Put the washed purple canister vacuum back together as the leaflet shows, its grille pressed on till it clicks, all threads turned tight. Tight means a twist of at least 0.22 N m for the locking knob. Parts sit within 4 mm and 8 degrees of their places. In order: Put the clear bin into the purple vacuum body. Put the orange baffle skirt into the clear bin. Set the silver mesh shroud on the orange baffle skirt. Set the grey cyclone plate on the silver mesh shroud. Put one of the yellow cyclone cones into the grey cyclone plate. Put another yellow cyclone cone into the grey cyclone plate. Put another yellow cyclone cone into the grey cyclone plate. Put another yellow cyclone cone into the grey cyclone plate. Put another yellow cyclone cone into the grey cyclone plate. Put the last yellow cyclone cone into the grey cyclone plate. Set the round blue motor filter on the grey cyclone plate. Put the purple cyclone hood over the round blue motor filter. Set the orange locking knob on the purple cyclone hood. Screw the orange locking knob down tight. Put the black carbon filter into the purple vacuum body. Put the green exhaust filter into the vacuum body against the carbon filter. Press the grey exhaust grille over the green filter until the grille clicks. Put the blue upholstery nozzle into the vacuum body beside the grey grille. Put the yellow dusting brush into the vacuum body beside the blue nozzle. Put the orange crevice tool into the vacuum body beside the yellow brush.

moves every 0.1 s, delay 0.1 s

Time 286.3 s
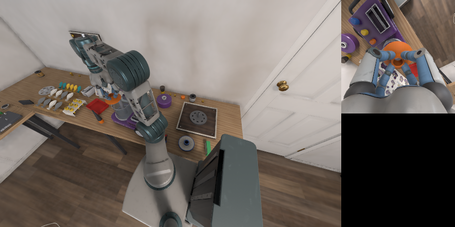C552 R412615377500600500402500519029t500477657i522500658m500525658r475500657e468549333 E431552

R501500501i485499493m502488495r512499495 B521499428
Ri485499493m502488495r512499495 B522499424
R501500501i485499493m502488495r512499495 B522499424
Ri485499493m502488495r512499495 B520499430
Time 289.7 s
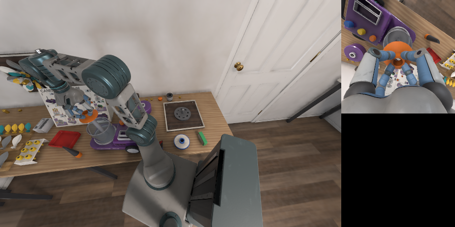C552 R387618347500600500402500519028t500477657i522500658m500525657r475500657e455549324 E431552

Ri485499493m503488495r511499495
R500501500i485499493m503488495r511499495
R501504499i485499493m503488495r511499495
R501508499i485499493m503488495r511499495
R501512499t500508497i485499493m503488495r511499495
R500515500i485499493m503488495r511499495
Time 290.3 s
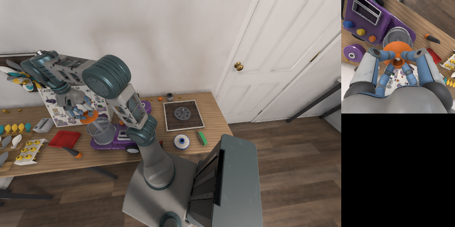C552 R387621346500600500402500519028t500477657i522500658m500525657r475500657e455549324 E431552

R500518500i485499493m503488495r511499495
R500521500i485499493m503488495r511499495
R501528500i485499493m503488495r511499495
R501533500t500510496i483499492m503486494r513499494
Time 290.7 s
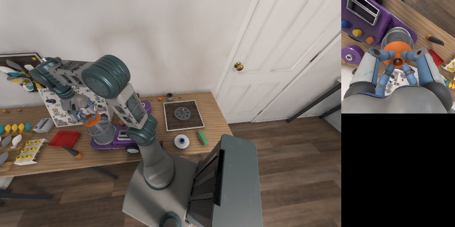C552 R387629346500600500402500519029t500477657i522500658m500524657r475500657e454549325 E431552

R500535500t500511496i482499491m503484493r515499493
R500534500t501512495i480499490m503482492r517499492
R500531500i480499490m503482492r517499492
R500526500i480499490m503482492r517499492
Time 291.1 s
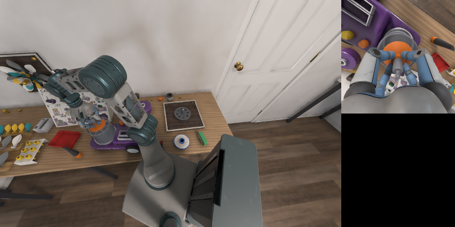C552 R387644346501600500402501519028t500477657i522500658m500524657r475500656e450551327 E431552

R500518500i480499490m503482492r517499492
R500510500i480499490m503482492r517499492
R501504500t500510496i483499492m503485494r514499494
Rt500508497i485499493m503488495r511499495
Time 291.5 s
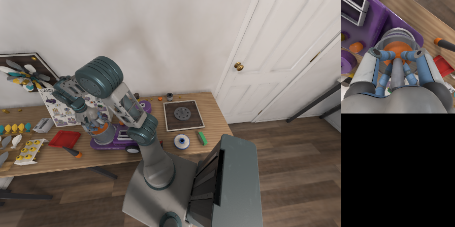C552 R387651346500600500402500519028t500477657i522500658m500524657r475500656e448551327 E431552

Ri485499493m503488495r511499495
Ri485499493m503488495r511499495
R500500500t500505498i491499496m501493497r506499497
R500501500t500501500i499500500m500499500r501500500
Rt500498500i502500500m500502500r498500500
R500499500t500496500i504500500m500504500r496500500
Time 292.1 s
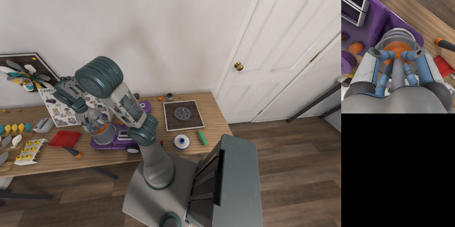C552 R387651346500600500402500519030t500476658i523500658m500526658r474500657e448551327 E431552

R500495500t500490499i511500499m500509499r491500500e504501502
R499488500t500479499i522500499m500519499r480500500
R501477501t500483500i518500500m500516500r485500501
R501463501
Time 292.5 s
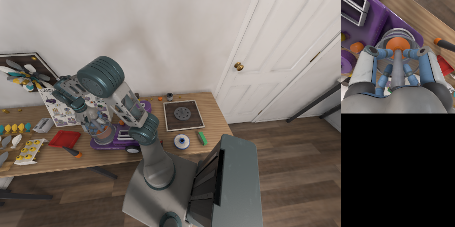C552 R387647346500600500402500519058t500461657i538500658m500538657r461500657e450551327 E431552

R505452505i504500500
R512445511r499500500
R521446520
R530453528500501500500
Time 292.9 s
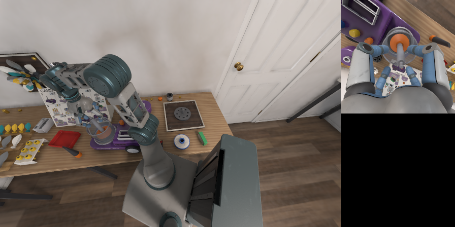C552 R391627350500600500402500519070t500455657i545500658m500545657r455500658e459549326 E431552

R537464535500502500500
R543477540501503500500
R546491543502505500500
R547504543503506501500
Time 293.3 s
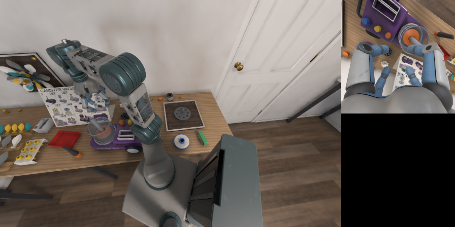C552 R406614365499600501402499522071t500455657i545500658m500545657r455500658e470548327 E431552

R546512543505506502500e527499504
R546518542505507502500
R545522541505507502500
R543524541505507502500
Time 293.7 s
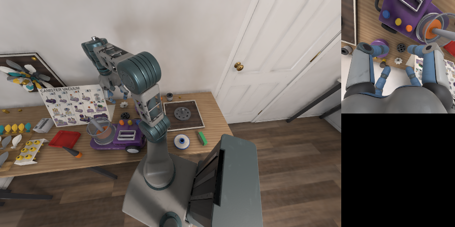C552 R426619383496600507405494531071t500455657i545500658m500545657r455500658e480548328 E431552

R543525540506507501500
R543526540506507501500
R543526539506507501500
R542527539505507501500
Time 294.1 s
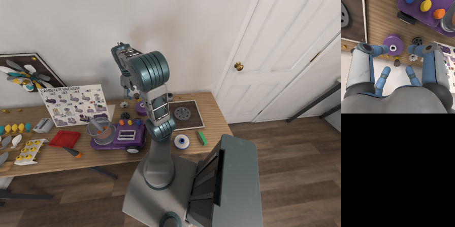C552 R444630400495599514409490539071t500455657i545500658m500545657r455500658e485548332 E431552

R542527539504507501500
R542528540503507501500
R542528540502507501500
R541529540501506500500
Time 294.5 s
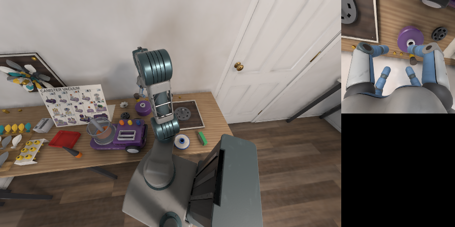C552 R462642417495598519413487548071t500455657i545500658m500545657r455500658e488551344 E431552

R541528540501506500500
R541529540501506500500
R541529540501505500500
R541529540501503500500
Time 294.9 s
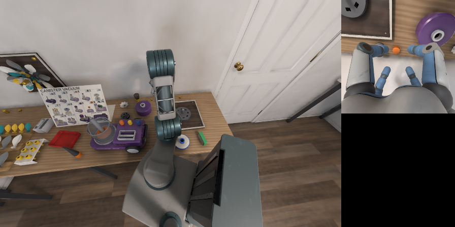C552 R480654434497598520418486555071t500455657i545500658m500545657r455500658e492559359 E431552

R538527537501502500500
R533524532e517526528
R523520524e514522520
R512517513
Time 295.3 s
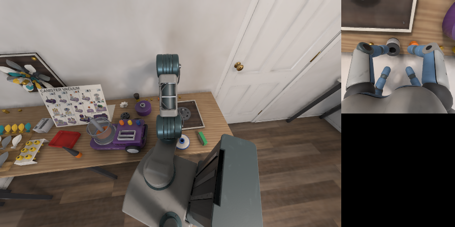C552 R495665448497598520419486557071t500455657i545500658m500545657r455500658e499569372 E431552

R502513505
R499507502
R499503501
R500501500
